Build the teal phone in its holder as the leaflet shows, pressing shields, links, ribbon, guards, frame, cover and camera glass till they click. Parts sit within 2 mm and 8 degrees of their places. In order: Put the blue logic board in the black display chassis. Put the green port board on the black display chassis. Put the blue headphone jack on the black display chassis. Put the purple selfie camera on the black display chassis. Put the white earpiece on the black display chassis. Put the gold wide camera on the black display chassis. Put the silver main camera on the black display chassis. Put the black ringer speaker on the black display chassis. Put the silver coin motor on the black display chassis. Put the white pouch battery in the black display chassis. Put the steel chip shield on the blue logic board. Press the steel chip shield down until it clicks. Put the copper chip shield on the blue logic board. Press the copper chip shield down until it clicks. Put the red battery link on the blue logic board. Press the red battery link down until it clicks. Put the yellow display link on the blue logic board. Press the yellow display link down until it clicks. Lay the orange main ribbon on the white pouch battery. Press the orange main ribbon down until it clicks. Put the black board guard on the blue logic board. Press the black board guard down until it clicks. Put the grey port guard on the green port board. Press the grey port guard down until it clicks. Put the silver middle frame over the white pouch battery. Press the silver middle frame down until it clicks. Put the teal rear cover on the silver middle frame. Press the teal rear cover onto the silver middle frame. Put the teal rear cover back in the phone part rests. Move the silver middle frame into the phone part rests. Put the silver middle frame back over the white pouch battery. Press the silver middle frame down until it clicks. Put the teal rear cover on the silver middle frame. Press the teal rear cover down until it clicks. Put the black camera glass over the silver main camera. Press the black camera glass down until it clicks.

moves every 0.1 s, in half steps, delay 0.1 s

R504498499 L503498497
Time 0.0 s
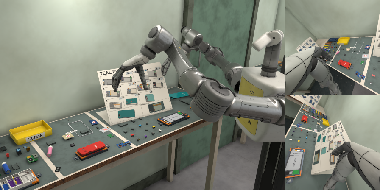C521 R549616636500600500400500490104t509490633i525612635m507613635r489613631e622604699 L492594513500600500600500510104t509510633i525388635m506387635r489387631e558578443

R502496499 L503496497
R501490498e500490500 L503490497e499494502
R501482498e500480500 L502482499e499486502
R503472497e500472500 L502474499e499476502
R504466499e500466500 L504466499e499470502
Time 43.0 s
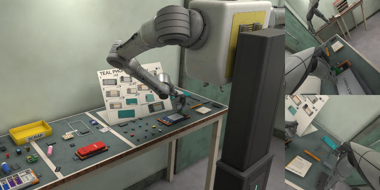C521 R611640644500600500436500576104t509490633i525612635m507613635r489613631e690528615 L557665612508600504425508434004t517464622i518434624m507453575r489455566e478571545

L498512499t499498499
L501510498t499498500i501503499
L501506498t499498500
L499500496t499498500
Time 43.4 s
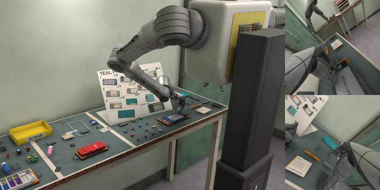C521 R611639644500600500436500576104t509490633i525612635m507613635r489613631e690528615 L557668612508600504426509433004t517464622i519434624m507453575r489455566e479573544

L496500495t499497499
L499500496495500506500t499498499
L501500498491498511500t499498499
L505500496t499498499
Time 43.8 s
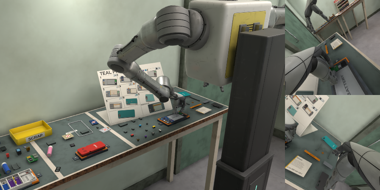C521 R611639644500600500436500576104t509490633i525612635m507613635r489613631e690528615 L557668612506600502426505433004t517464622i519434624m507453575r489455566e481570547

L505500494495500504500t499498500
L502502493493500496500t499497500
L499502496489500491500t499497499
L498502499488500489500t499497499
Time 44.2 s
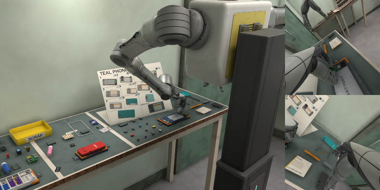C521 R611639644500600500436500576104t509490633i525612635m507613635r489613631e690528615 L557668611505600497426501432004t517465623i519435623m507453575r489455566e482566550

L498504501489500491500
L498502501
hold
hold
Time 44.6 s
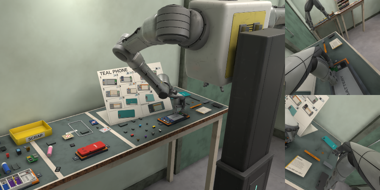C521 R611640644500600500436500576104t509490633i525612635m507613635r489613631e690528615 L557668612510599490426501432004t517465622i519435623m507453575r489455566e485562553

Lt500498500i500501500
Lt500499500
Lt500501500i500499500
hold
Lt500502500i500498500
hold
Lt500502500i500497501
Li499496501
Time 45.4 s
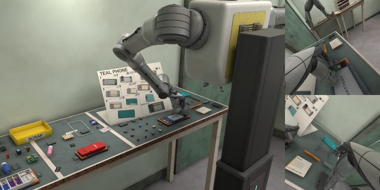C521 R611639644500600500436500576104t509490633i525612635m507613635r489613631e690528615 L557668612510599490426501432006t517466622i519435622m507453575r489455566e485562553

Li499496501
L501494498502500501500i499496501
L501490498503500503500i499496502
L501484496504500505500m500500501r500500501
